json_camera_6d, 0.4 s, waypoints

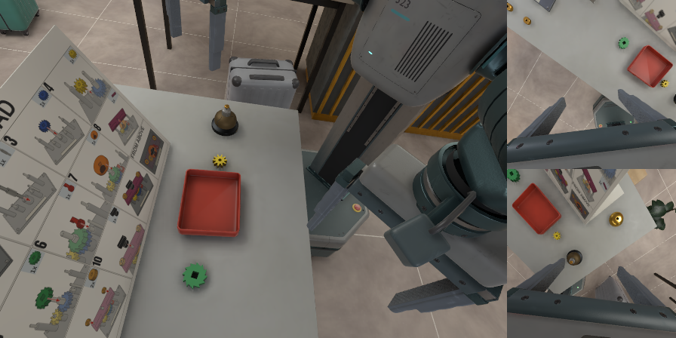R -127 -265 578, -15 56 82, -67 -66 33, 128. L 136 119 356, -15 56 82, -67 -66 33, 128. Base. Camera 553, 16 -56 -81
{"right": {"position": [-0.127, -0.265, 0.578], "rotation": [-0.725, 0.498, -0.475, -0.672, -0.664, 0.328], "gripper": 0.128}, "left": {"position": [0.136, 0.119, 0.356], "rotation": [-0.725, 0.497, -0.477, -0.672, -0.664, 0.329], "gripper": 0.128}, "base": [0.000, 0.000, 0.000]}

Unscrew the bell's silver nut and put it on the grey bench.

{"right": {"position": [-0.126, -0.265, 0.577], "rotation": [-0.725, 0.497, -0.478, -0.671, -0.665, 0.327], "gripper": 0.128}, "left": {"position": [0.137, 0.119, 0.356], "rotation": [-0.725, 0.497, -0.478, -0.672, -0.664, 0.328], "gripper": 0.128}, "base": [0.007, -0.024, 0.055]}
